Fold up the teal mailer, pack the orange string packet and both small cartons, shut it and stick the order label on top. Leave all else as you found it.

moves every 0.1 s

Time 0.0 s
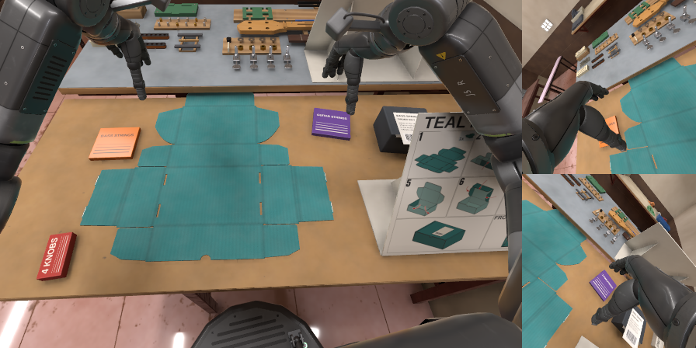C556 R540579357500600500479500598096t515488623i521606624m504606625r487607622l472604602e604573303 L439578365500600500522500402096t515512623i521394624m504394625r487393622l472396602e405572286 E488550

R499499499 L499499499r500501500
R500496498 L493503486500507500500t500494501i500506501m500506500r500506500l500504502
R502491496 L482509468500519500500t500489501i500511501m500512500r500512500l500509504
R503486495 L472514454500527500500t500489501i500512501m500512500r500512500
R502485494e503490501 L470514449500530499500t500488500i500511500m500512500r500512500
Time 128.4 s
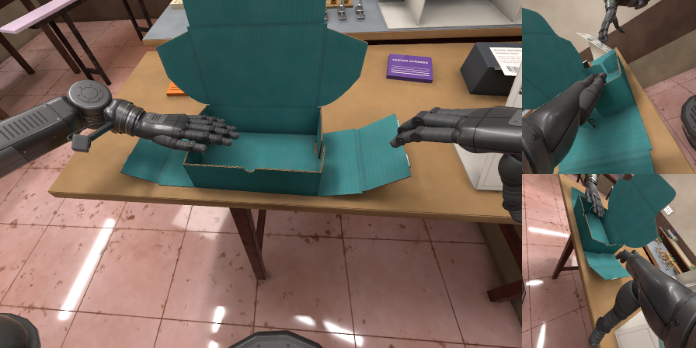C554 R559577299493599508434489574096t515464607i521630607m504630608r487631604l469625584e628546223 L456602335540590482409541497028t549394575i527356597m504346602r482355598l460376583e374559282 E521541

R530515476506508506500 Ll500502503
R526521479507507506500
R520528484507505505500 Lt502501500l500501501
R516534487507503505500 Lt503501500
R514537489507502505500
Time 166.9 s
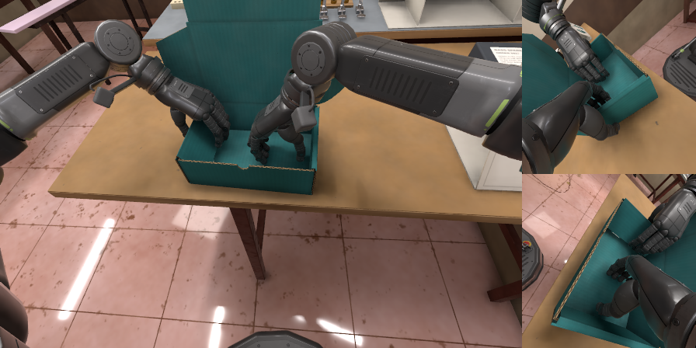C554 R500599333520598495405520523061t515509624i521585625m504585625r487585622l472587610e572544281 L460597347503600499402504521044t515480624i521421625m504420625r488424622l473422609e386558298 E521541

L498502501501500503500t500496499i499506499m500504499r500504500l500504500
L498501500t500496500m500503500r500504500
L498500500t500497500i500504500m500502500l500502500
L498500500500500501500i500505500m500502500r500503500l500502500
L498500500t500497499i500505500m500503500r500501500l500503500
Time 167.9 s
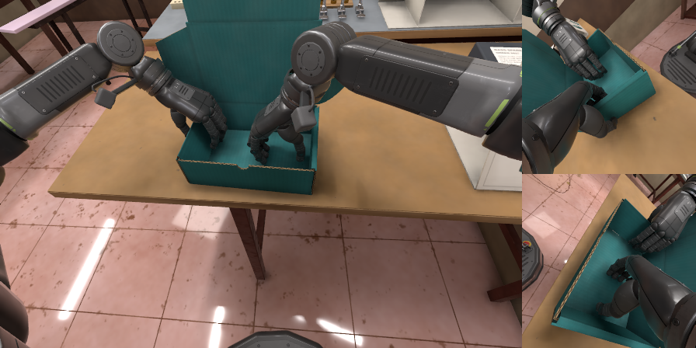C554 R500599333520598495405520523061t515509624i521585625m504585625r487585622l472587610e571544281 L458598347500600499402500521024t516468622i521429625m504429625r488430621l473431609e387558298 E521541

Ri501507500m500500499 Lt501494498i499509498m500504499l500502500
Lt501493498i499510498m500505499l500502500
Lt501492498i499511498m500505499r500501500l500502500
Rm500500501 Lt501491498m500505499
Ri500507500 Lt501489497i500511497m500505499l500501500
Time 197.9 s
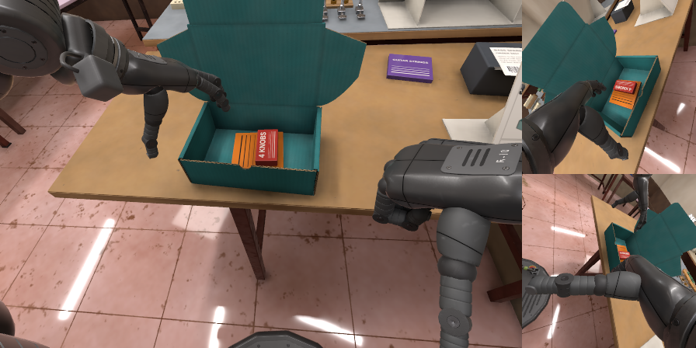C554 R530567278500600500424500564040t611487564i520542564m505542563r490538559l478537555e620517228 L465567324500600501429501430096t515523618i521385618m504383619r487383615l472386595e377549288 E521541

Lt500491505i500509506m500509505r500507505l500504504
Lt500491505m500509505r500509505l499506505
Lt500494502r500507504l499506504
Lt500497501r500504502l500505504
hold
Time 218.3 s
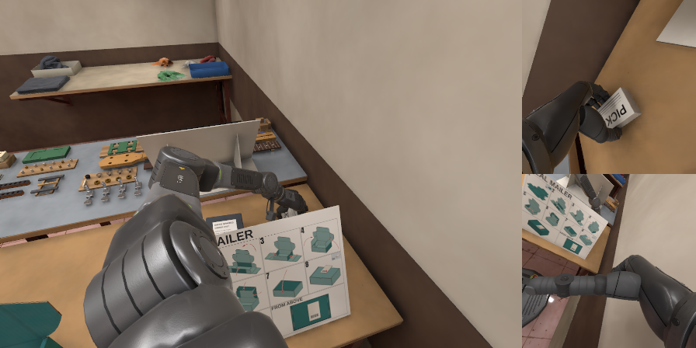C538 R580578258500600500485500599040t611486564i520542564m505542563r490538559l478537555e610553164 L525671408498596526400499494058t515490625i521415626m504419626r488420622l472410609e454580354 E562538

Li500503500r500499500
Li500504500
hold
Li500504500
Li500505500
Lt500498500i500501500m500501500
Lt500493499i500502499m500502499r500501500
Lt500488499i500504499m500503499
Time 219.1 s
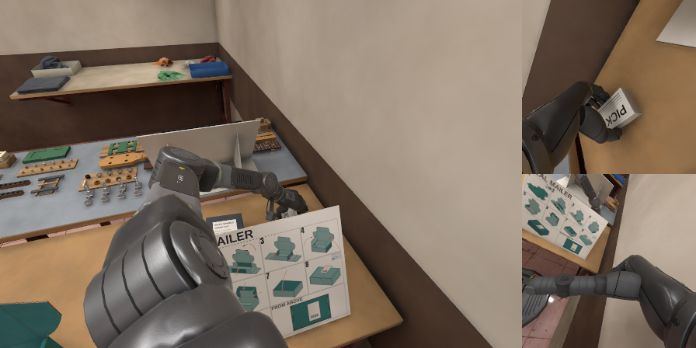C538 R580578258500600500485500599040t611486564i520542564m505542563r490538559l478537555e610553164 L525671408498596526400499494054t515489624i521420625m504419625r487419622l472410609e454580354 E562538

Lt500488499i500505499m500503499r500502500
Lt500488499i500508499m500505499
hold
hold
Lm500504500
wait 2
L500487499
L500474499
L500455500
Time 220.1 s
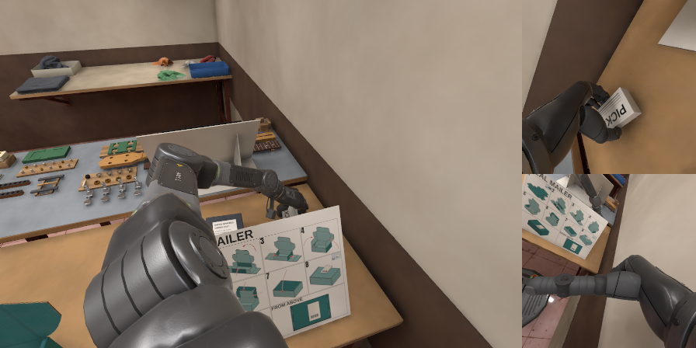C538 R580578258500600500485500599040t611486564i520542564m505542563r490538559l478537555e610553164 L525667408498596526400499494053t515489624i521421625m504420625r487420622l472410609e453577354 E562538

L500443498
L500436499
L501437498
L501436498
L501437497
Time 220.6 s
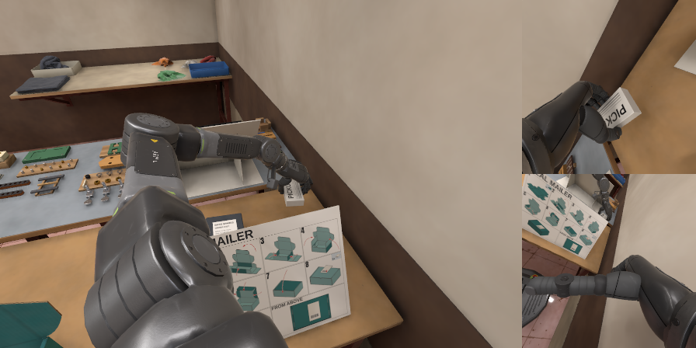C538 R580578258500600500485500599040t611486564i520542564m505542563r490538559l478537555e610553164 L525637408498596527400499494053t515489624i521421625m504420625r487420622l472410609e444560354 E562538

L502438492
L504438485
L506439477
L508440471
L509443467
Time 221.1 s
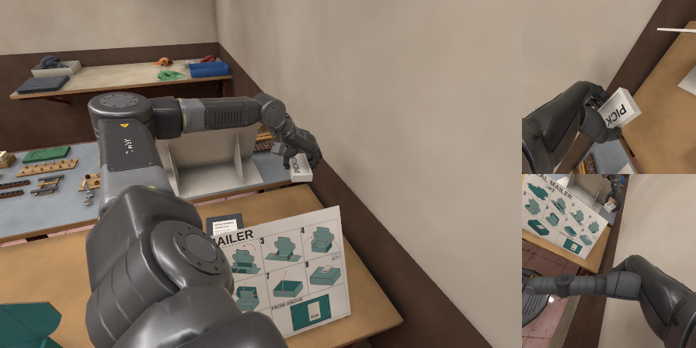C538 R580578258500600500485500599040t611486564i520542564m505542563r490538559l478537555e610553164 L527606400498596527400499494053t515489624i521421625m504420625r487420622l472410609e437550350 E562538

L511446463
L513455456
L516464449
L518477444
L520487440
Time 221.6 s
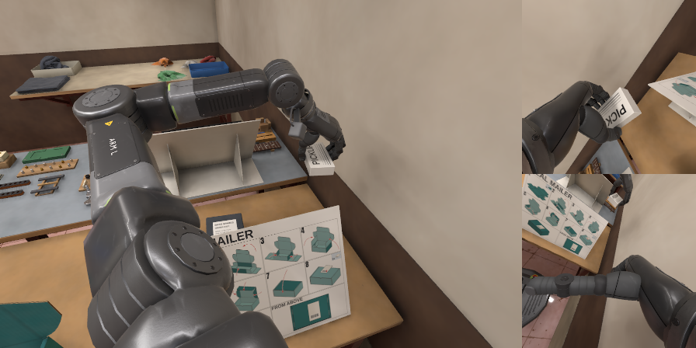C538 R580578258500600500485500599040t611486564i520542564m505542563r490538559l478537555e610553164 L533586380498596527400499494053t515489624i521421625m504420625r487420622l472410609e436548349 E562538

L521494437
L521496438
L521497437e538530517
L519497442e543528516
L513497462
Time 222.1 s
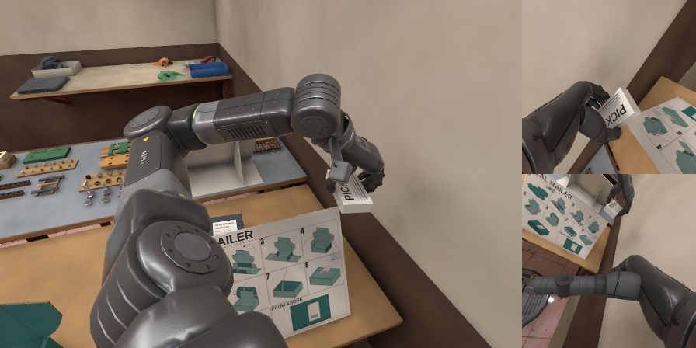C538 R580578258500600500485500599040t611486564i520542564m505542563r490538559l478537555e610554165 L545584345498596527400500494053t515489624i521421625m504420625r487420622l472410609e452561357 E562538

hold
hold
hold
hold
hold
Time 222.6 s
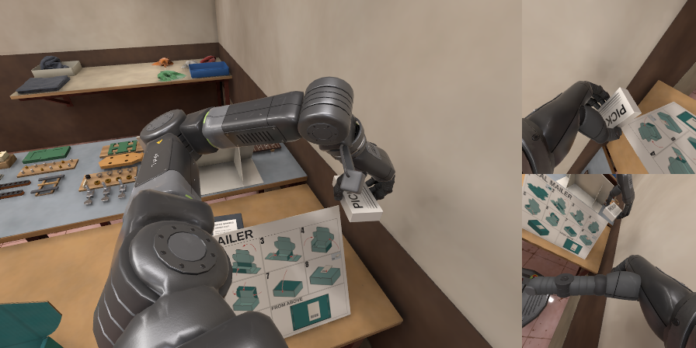C538 R580578258500600500485500599040t611486564i520542564m505542563r490538559l478537555e610553165 L546584342498596526400499494053t516489624i521421625m504420625r487420622l472410609e455563358 E562538

L500498498
L500499497
hold
L500499498
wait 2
B499501502
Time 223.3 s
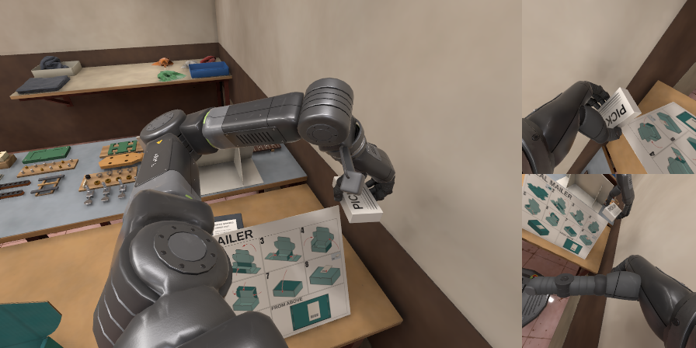C538 R580578258500600500485500599040t611486564i520542564m505542563r490538559l478537555e610553165 L546584342498596526400499494053t516489624i521421625m504420625r487420622l472410609e455563358 E562538

Lm500504499r500502499 B495503507
B490506515
L497498499500500499500 B484509523
B478512531
B472514538
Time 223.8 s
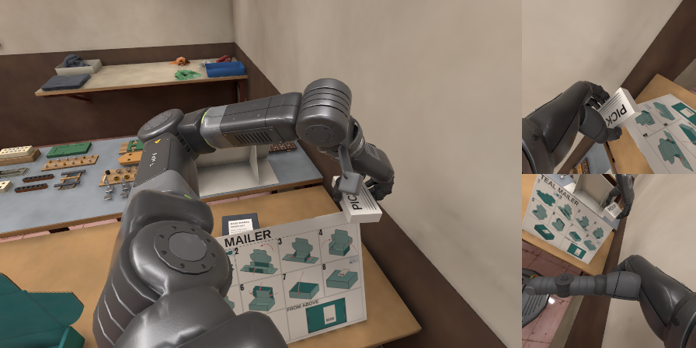C538 R580578258500600500485500599040t611486564i520542564m505542563r490538559l478537555e609553164 L545584342498596526400500494053t516489624i521421625m504421625r487420621l472410609e453562357 E562538

B467517546
B463519553
B458521559
B454523564
B450525570
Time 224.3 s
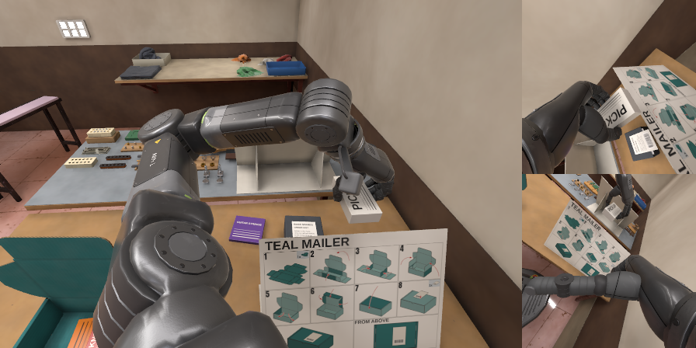C538 R580578258500600500485500599040t611486564i520542564m505542563r490538559l478537555e608553167 L546585342498597526400500494053t516489624i521421625m504421625r487421621l472410609e447562356 E562538

B447526574
B445527577
B442529581
B441529583
B438529585
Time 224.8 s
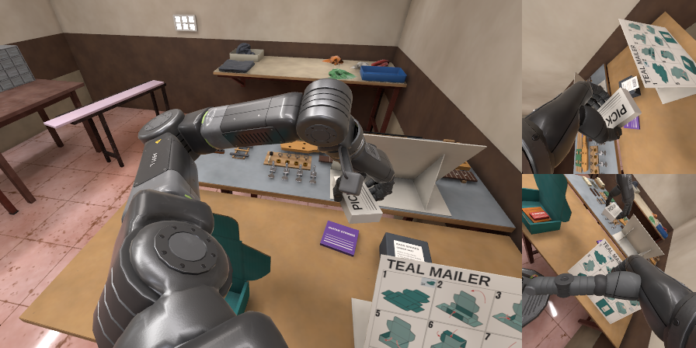C538 R580578258500600499485501599040t611486564i520542564m505542563r490538559l478537555e610553164 L546585341498597526400500494053t516489624i521421625m504421625r487421621l472410609e454562357 E562538

B438529586
B438529586
B439529586
B440529584
B442528581
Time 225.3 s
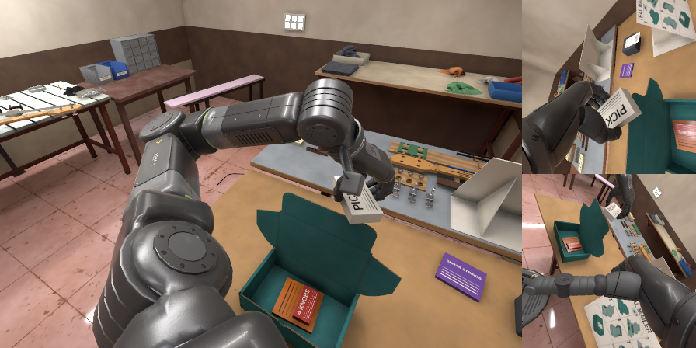C538 R581578258500600499485501599040t611486564i520542564m505542563r490538559l478537555e611553164 L546584341499597526400500494053t515489624i521421625m504421625r487421621l472410609e456562357 E562538

B443528579
B447526575
B450525569
B453523566
B458521559
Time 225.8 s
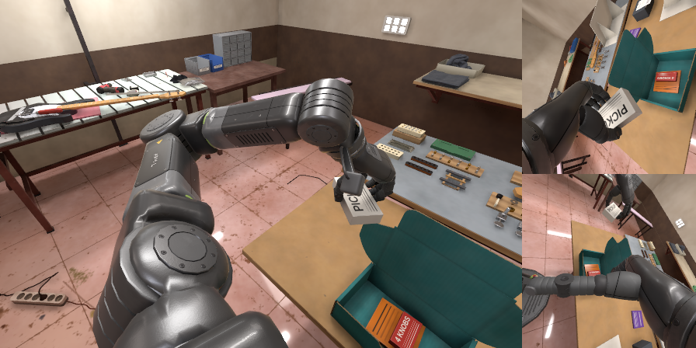C538 R581578258500600499486501599041t611486564i520542564m505542563r490538559l478537555e611554164 L546584341499597526400500494053t515489624i521421625m504421625r487421621l472410609e456563357 E562538

B463519553
B467518546
B472515540
B477512533
B483509525
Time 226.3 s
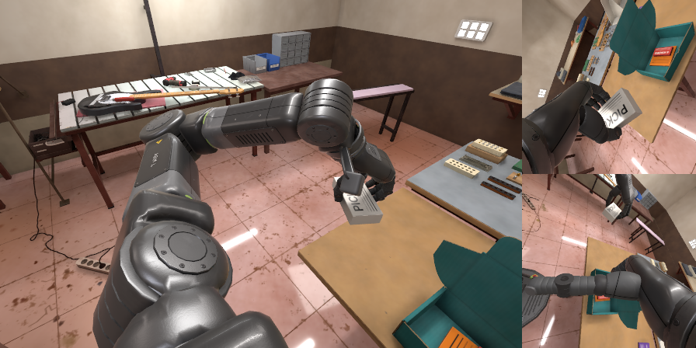C538 R581578258500600500485500599041t611486564i520542564m505542563r490538559l478537555e611554164 L546584341499597526400500494053t515489624i521421625m504421625r487421621l472410609e456562357 E562538

B488507516
B494504508
hold
hold
hold
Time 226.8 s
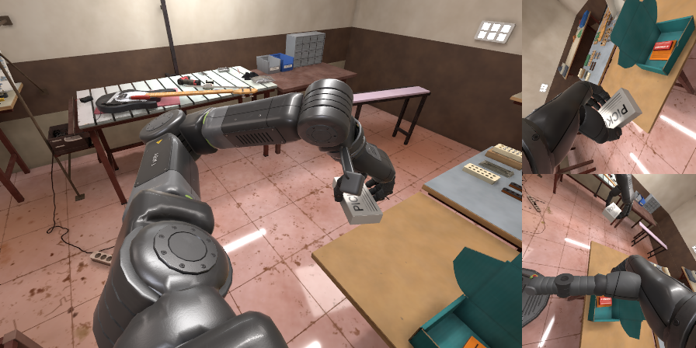C538 R581578258500600500486500599041t611486564i520542564m505542563r490538559l478537555e611554164 L546584342499596526400500494053t515489624i521421625m504421625r487421621l472410609e456563358 E562538

hold
hold
hold
hold
hold
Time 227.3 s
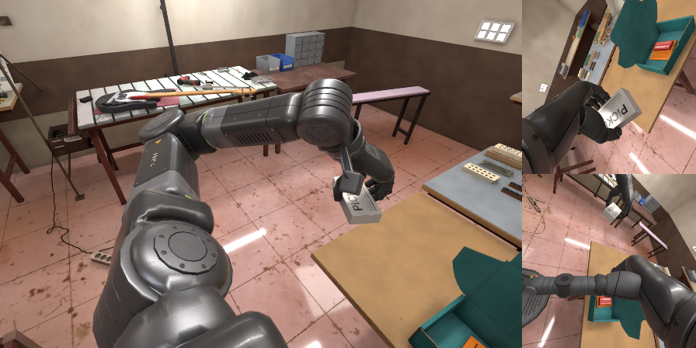C538 R580578258500600500485500599041t611486564i520542564m505542563r490538559l478537555e610553165 L546584342498597526400500494053t515489624i521421625m504421625r487421621l472410609e455562357 E562538

hold
R500502498e500505502 L500500498
R500507499e501517504 L500506498e502511500
R500515499e502528506 L500514499e501518500
R500522499e502534506 L500521499e501523500
R500527498e502537505 L500525499e500526500
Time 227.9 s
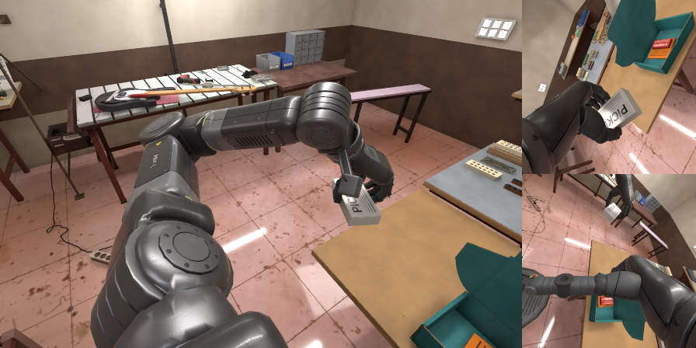C538 R580579258500600500486500599041t611486564i520542564m505542563r490538559l478537555e610559166 L546586342498597526400500494053t516489624i521421625m504421625r487421621l472410609e454564357 E562538

R500523499e502533505 L500522499e501525501
R500522499e502531505 L500521499e502524501
R500521499e503529505 L500520499e502523501
R501521499e503529505 L501521498e502523501
R501521498e503528505 L501520498e503523502
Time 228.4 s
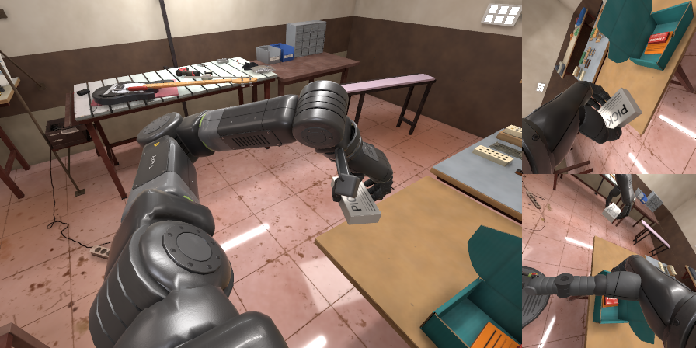C539 R578580257500600500486500599041t611486564i520542564m505542563r490538559l478537555e609563167 L544586340498596526400500494053t515489624i521421625m504421625r487421621l472410609e452564356 E562538

R500522498e504529505 L500521499e502523501
R499522499e504530506 L500520499e501524502
R499520499e504529507 L500518499e502522502
R500513499e505524508 L500512498e504521502
R500506498e504515507 L499505498e503514502
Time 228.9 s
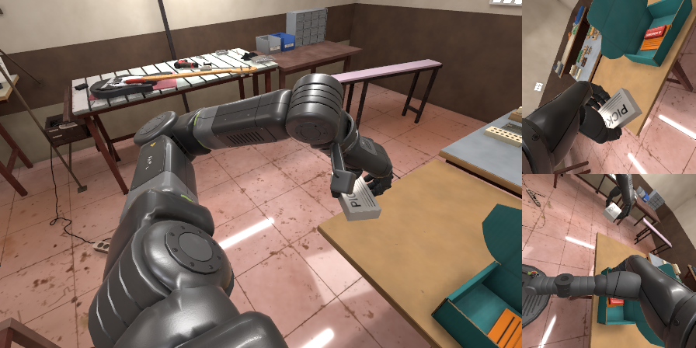C540 R574578255500600500486500599041t611486564i520542564m505542563r490538559l478537555e608565168 L540584338498596526400500494053t515489624i521421625m504421625r487421621l472410609e449564355 E562538

Re502506504
R499498498
hold
hold
hold
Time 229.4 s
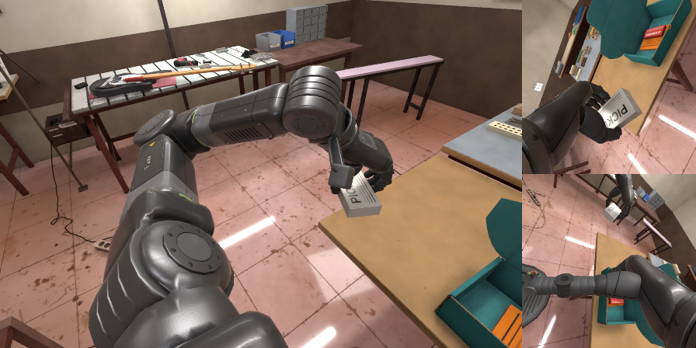C540 R573576254500600500485500599041t611486564i520542564m505542563r490538559l478537555e608565169 L539583338498596526400500494053t515489624i521421625m504421625r487421621l472410609e449563355 E562538

R501500499 E496501
E479501
E450502
E417503
E386504
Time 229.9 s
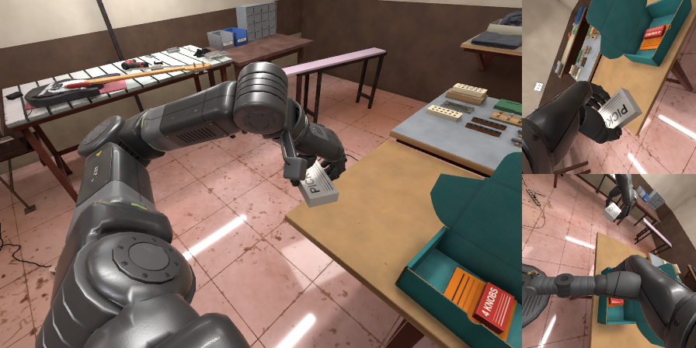C541 R565576270500600500464500593041t611486564i520542564m505542563r490538559l478537555e618565194 L514582344493597525404500473053t515489624i521421625m504421625r487421621l472410609e422563341 E549538

E363504
E349504
Lt499488499i499507500m501504499r501501500 E347504
E357504
L501498499 E377504
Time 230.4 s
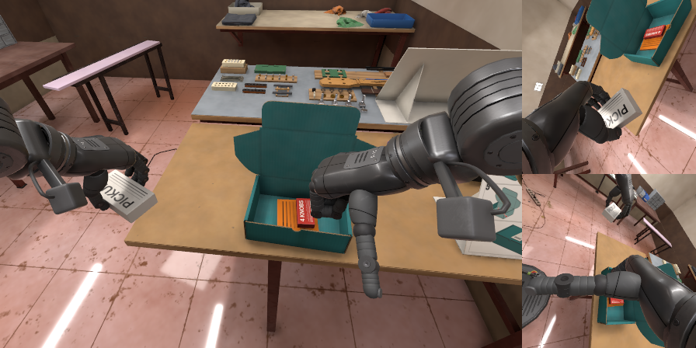C543 R518575304500600500409500542041t611486564i520542564m505542563r490538559l478537555e608564286 L429582322477597513450500413053t515489624i521421626m505421625r488421621l472410609e365562256 E505539

E407503
E443502
hold
hold
hold
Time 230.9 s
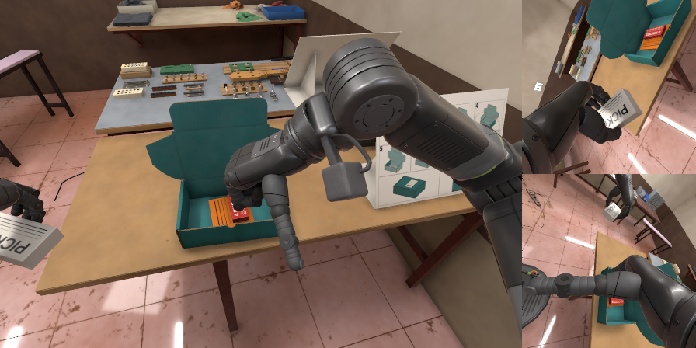C544 R498575307500600500402500518041t611486564i520542564m505542563r490538559l478537555e589564312 L407581301475596507474500404053t515489624i521421626m505421625r488420621l472410609e363562221 E490540

hold
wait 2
R510499506501502502500 L517507514500511500500
R519498512501504504500 L532516529500523500500
R524498516502505505500 L541521538500529500500
R524497517502505505500 L542521539500529500500
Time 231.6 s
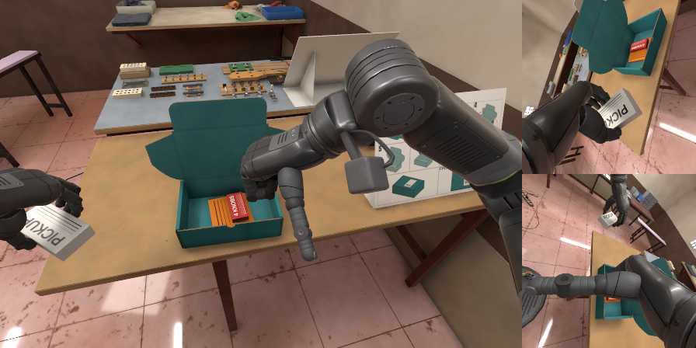C544 R503574311496600502403496522041t611486564i520542564m505542563r490538559l478537555e597565308 L417587311477597513450500413053t515489624i521421626m505421625r488420621l472410609e366573234 E490540

R523497516502505505500 L541521537500529500500
R523497515501505505500 L539520536501529500500
R523497514502505504500 L539520536501529500500
R523497514502505504500 L539520536501528500500
R523497514502505505500 L541521537500526500500t501488499m499504499
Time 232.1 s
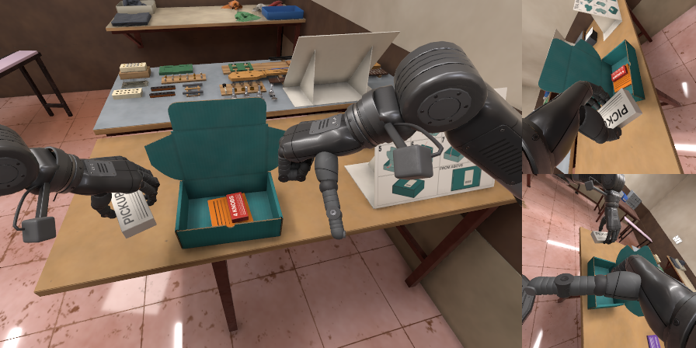C544 R514573319488599506406487530041t611486564i520542564m505542563r490538559l478537555e609567298 L438599331486597522414499449053t515489624i521421626m505421625r488420621l472410609e378585257 E490540

R523497515502505505500 L543520536501522500500
R522498514502505505500 L545518534501515499500
R522498514501505504500 L545517532501509500500
R522497514502505504500 L543517529
R521497515502505505500 L539520527
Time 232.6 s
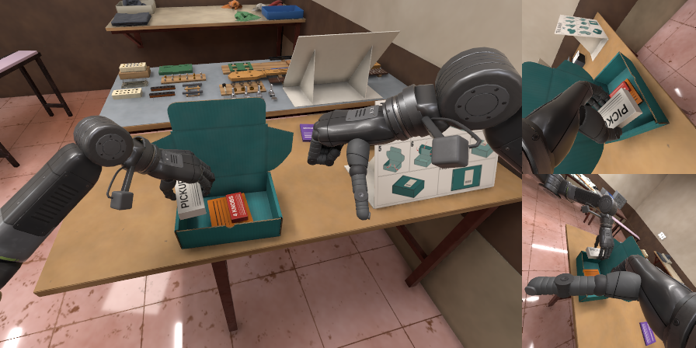C544 R525572327481598510410479538041t611486564i520542564m505542563r490538559l478537555e618567287 L461610349492597524404499472053t516489624i520421626m504421625r488421621l472410609e397590276 E490540

R521497514502505505500 L525529520
R521497514502505504500 L510538513
R521497514502505504500 L500541507
R520497514502505505500 L497536504
R521497514502505505500 L498530502
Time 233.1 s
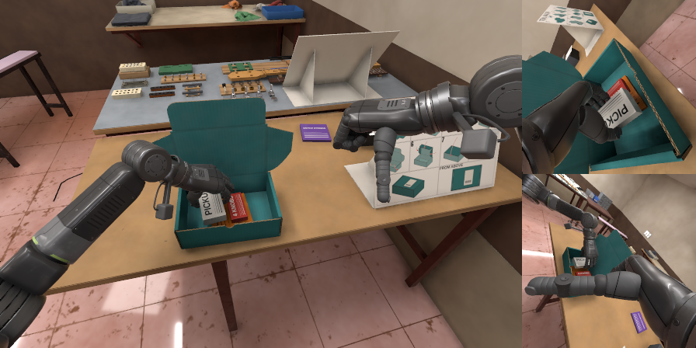C544 R536571336474595515416470545041t611486564i520542564m505542563r490538559l478537555e625565277 L467628356492597525404499472053t516489624i520421626m504421625r488421621l472410609e405597278 E490540

R520497513502504504500 L499522500
R513497508501503502500 L499512499t499488499i500507499m501504499r499500501
R504498503
Lr500501500
hold
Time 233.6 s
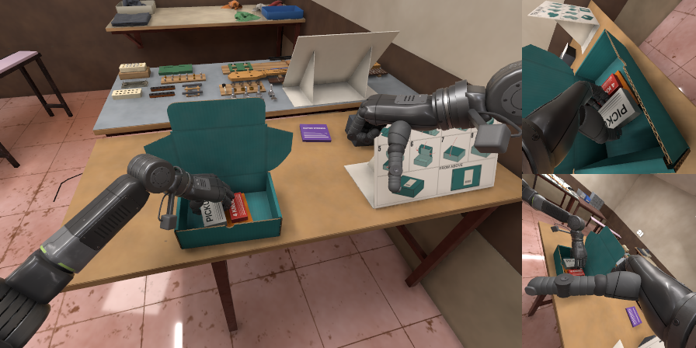C544 R541571340471594517419466548041t611486564i520542564m505542563r490538559l478537555e627564273 L467634356492597525404500472053t515489624i521421625m504421625r488421622l472410609e406599276 E490540

hold
hold
R499499498
R497499498
hold
hold
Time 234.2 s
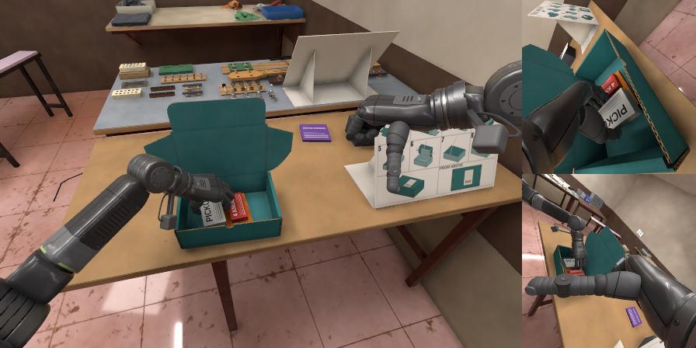C544 R541571340471594517419466548041t611486564i520542564m505542563r490538559l478537555e627564273 L467635356492597525404500472053t515489624i521421625m504421625r488421622l472410609e406599276 E490540

hold
L500500499t500493500i500503500m500502500
Lt500499500i500501500m500501500r500501500
Lt500501500i500499500m500499500r500499500l500499500
Lt500501500i500498500m500498500r500498500l500498499
L499500499t500501500i500497500m500497500r500497500l500497499
Lt500502500i500497500m500496500r500496500l500496499
Lt500505500i500493500m500492500r500493500l499494498
Lt500503500m500491500r500494500l500497499
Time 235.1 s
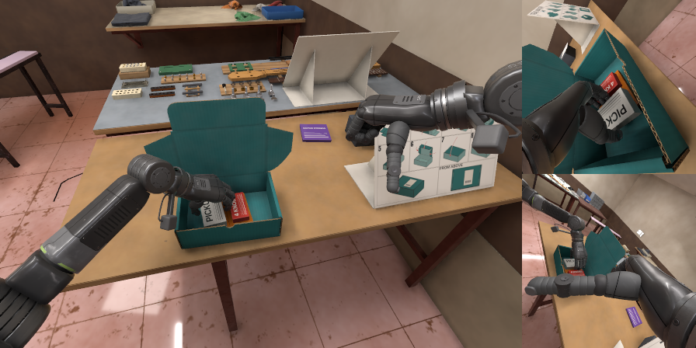C544 R541571340471594517419466548041t611486564i520542564m505542563r490538559l478537555e627564273 L467635356492597525404500472065t515494624i521414626m504415625r488414622l472406608e406599276 E490540

Lt500501500m500492500
Li500499500l500501501
Lm500499501l500503501
Lm500502501l500503501
Lm500503500l500502501
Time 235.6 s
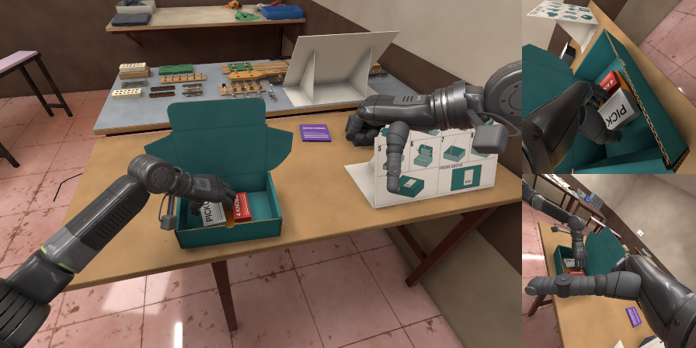C544 R541571340471594517419466548041t611486564i520542564m505542563r490538559l478537555e627564273 L467635356492597525404499472068t515494624i521412626m504410626r488412622l472408608e406599276 E490540

hold
L499489498
L500470496
L499454495
L498449493
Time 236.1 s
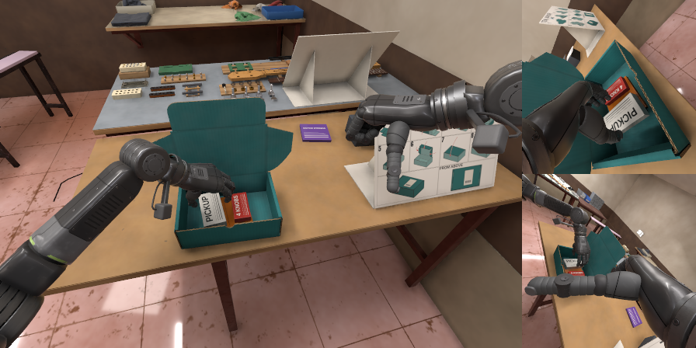C544 R541571340471594517419466548041t611486564i520542564m505542563r490538559l478537555e627564273 L467622355492596525404499472067t515494624i521412626m504412625r488412622l472409609e404596278 E490540

L491449490
L480452485
L467458481499498499500
L458464480498495497500
L451472482496490495500
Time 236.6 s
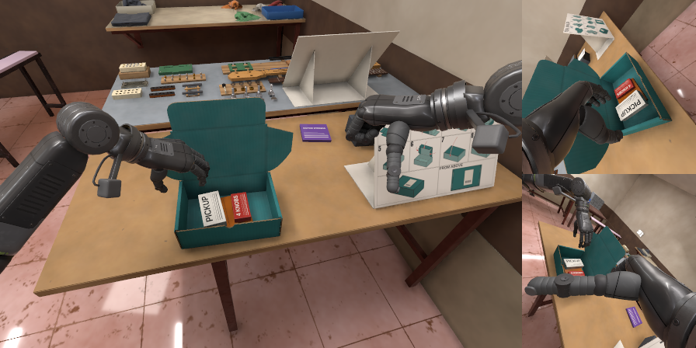C544 R541571340471594517419466548041t611486564i520542564m505542563r490538559l478537555e627564273 L453601347494597524406502467067t515494624i521412626m504412625r488412622l472409609e394588275 E490540

L446481486494486493500
L442487489493483492500
L442489490493481491500e472492469
L441490490493481491500
L441490489493481491500
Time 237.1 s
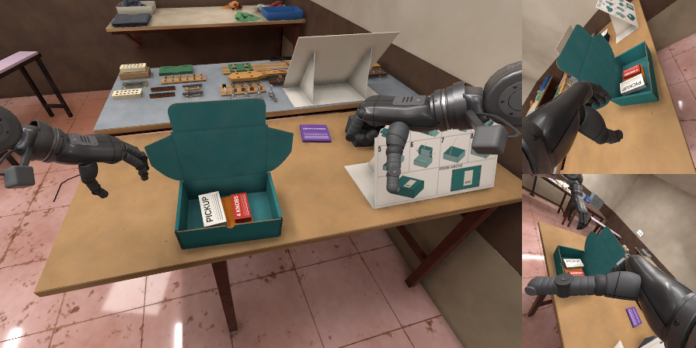C544 R541571340471594517419466548041t611486564i520542564m505542563r490538559l478537555e627564273 L424595341503599511421510439067t515494624i521412626m504412625r488412622l472409609e379584260 E490540

L452492491494485493500
L475495495497492496500
hold
hold
L501499500
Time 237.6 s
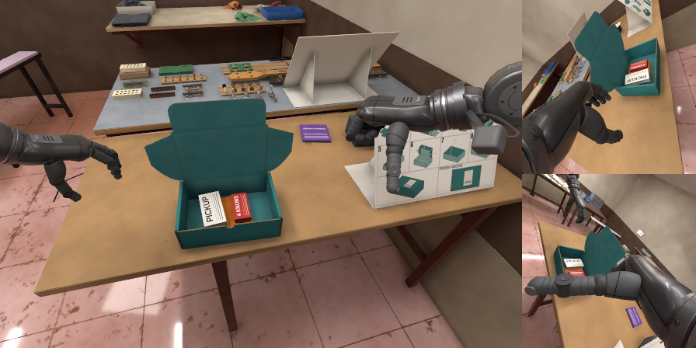C544 R541571340471594517419466548041t611486564i520542564m505542563r490538559l478537555e627564273 L415593339508599508429511430067t515494624i521412626m504412625r488412622l472409609e375582254 E490540

hold
hold
L499499499
L498499499
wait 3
Rt500501500i500499502
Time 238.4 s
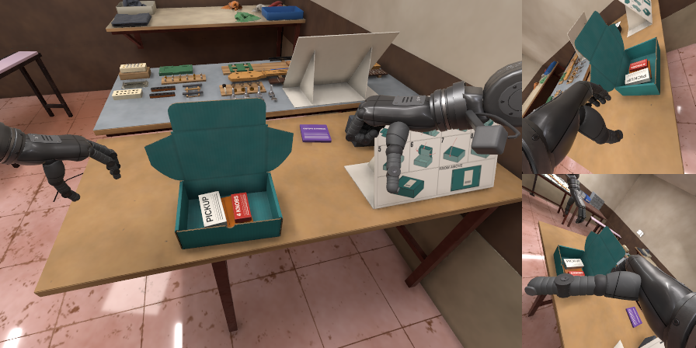C544 R541571340471594517419466548041t611486564i520542564m505542563r490538559l478537555e627564273 L414593339508599508429511431067t515494624i521412626m504412625r488412622l472409609e375582254 E490540

Rt504519504i500499520m500496510r500498503
Rt499559510i503527550m499512547r500499527l500498510
Rt477590510i506580545m499563561r497533558l495512539
Rt445594507i506595514m499611527r493591546l485554546
Rt449560503i503572483m500593495r493602511l479581520
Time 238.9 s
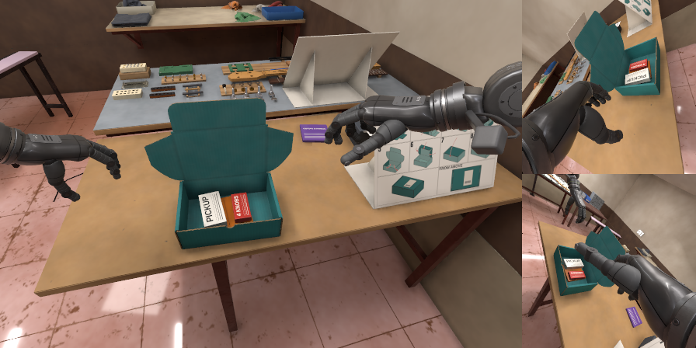C544 R541571340471594517419466548011t604559574i525593621m504576625r488550607l477540584e627564273 L414593339508599508429511431067t515494624i521412626m504412625r488412622l472409609e375582254 E490540

Rt467526501r496567484l487567494
Rt489507499i500510490m500512490l497535482
Rt492504500m500507492r500509492
R490498499500500501500m500505494l500505494
R467494498500502503500r500505495
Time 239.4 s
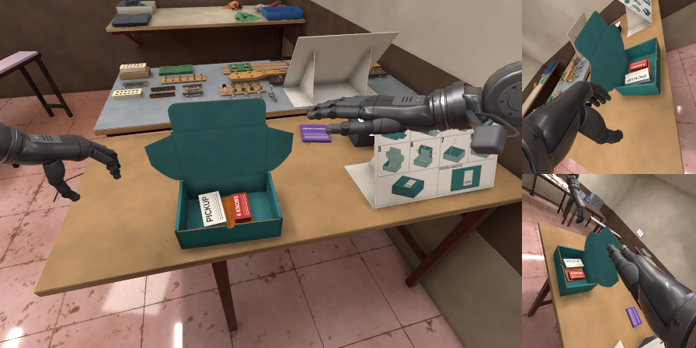C544 R540571340470594517419466548030t558603575i527643597m504652603r483642600l460621587e627565274 L414593339507599508429511431067t515494624i521412626m504412625r488412622l472409609e375582254 E490540

R446491498500503505500t498501499
R437489499500504505500 L499500499
R437490503499504505500
R440492512498504504500e454507548
R445496524496503503500e450503545
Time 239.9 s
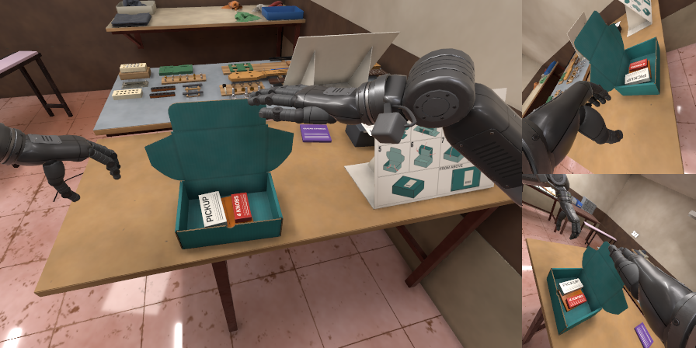C544 R510566342464592517426461554029t556604574i527643597m504653602r483645598l460622585e609571297 L414593339508599508429511431067t515494624i521412626m504412625r488412622l472409609e375582254 E490540

R452500537494502501500e448500540
R457503547492501500500e447498535
R461504551492500499500
R469504543494500499500
R483501524497500499500
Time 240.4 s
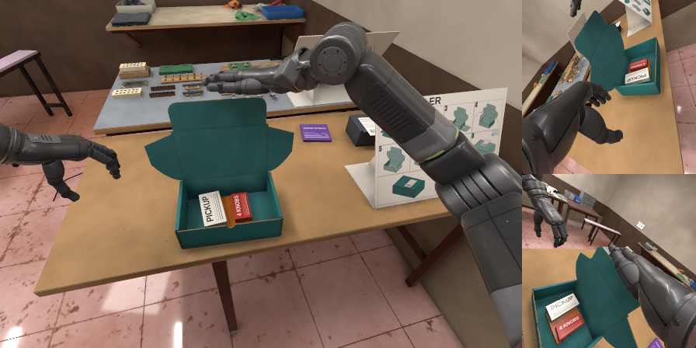C544 R488568363465593505426469560029t556604574i527643597m504653602r483645598l460622585e582569314 L414593339508599508429511431067t515494624i521412626m504412625r488412622l472409609e375582253 E490540

R497499507
R504499500
hold
hold
hold
